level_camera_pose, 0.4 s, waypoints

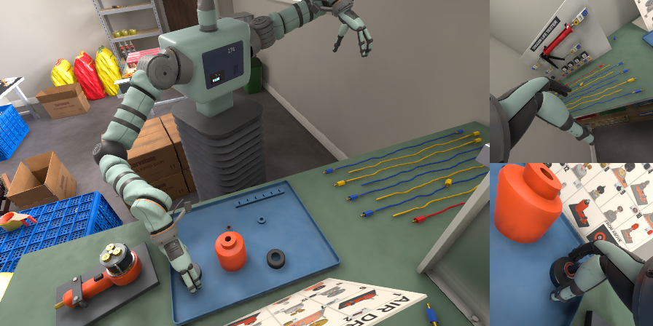R -199 590 289, 1 100 0, 50 0 -86, 70, tips 12 -2 105, 20 80 106, 6 80 105. L 310 247 813, 0 100 0, -68 0 74, 81, tips 13 10 103, 18 -89 104, 3 -90 105. Base. Camera 609, -6 64 77, 100 10 0
R450648322501600500550500414070t500500500i500500500m500500500 L577562453500600500432500574081t500500500i500500500m500500500 B500500500

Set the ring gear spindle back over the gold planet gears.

R450648322501600500550500414061t500505500i500496500m500495500
